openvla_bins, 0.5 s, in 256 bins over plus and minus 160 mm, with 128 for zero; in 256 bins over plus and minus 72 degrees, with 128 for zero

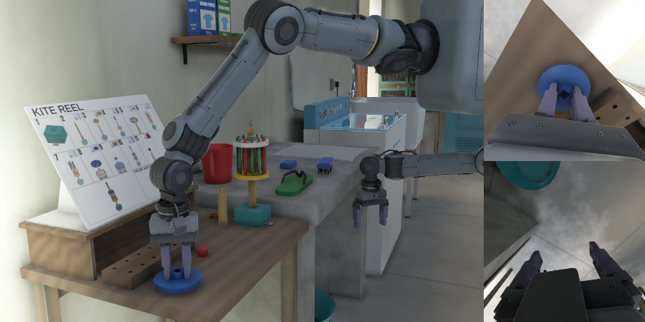R 447 218 1572, 3 98 21, 95 -9 30, 94. L -136 231 946, 3 98 21, -100 4 -7, 30. Base. Camera 1147, -3 -98 -21

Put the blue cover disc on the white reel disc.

128 128 128 128 128 128 255 145 58 156 128 129 128 1 128 128 128
